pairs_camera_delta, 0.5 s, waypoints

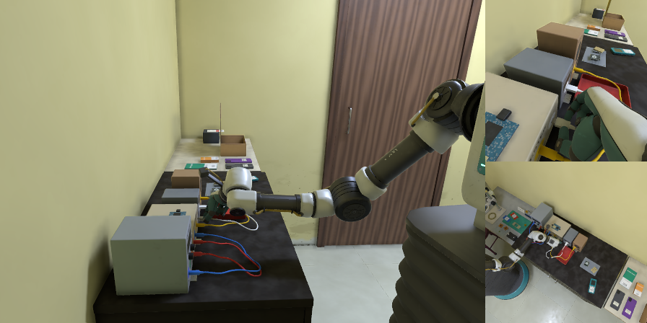R -125 192 1069, -49 85 19, -6 -25 97, 5, tips 18 31 107, 18 57 109, 7 44 66, -10 42 58, -22 41 53. Base. Camera 538, 1 -96 -30

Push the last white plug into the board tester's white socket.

position x=-3 y=-1 z=-1 grip=-5 thumb thumb_x=+0 thumb_y=+4 thumb_z=-2 index index_x=+1 index_y=-7 index_z=-4 middle middle_x=+0 middle_y=+0 middle_z=+0 ring ring_x=+0 ring_y=+1 ring_z=-1 little little_x=+0 little_y=+0 little_z=+0 | base forward=+0 left=+0 turn_left=+0.0
